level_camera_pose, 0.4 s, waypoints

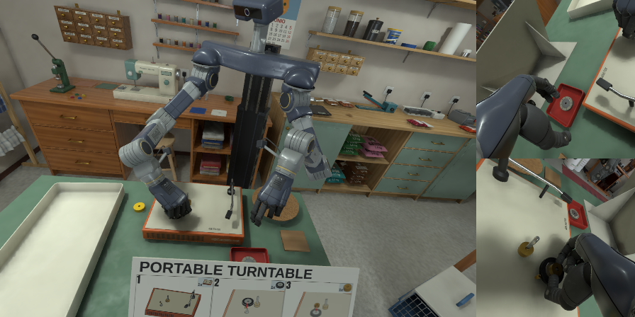R -128 573 478, -1 100 0, 94 1 -35, 9, tips 17 30 106, 18 64 107, 6 44 73, -10 40 66, -21 39 59. L 144 483 437, 0 100 0, 53 0 85, 60, tips 15 -9 124, 24 -84 125, 6 -85 125, -10 -40 66, -22 -39 60. Base. Camera 634, 8 56 82, 99 -14 0
R468643370499600500594501465009t500500500i500500500m500500500r500500500l500500500 L536621359500600500553500585060t500500500i500500500m500500500r500500500l500500500 B500500500

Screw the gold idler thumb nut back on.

R468643370500600500538500408000t501511495i502490496m500500495r500500495l501500496 L536621359500600500553500585061l500500499
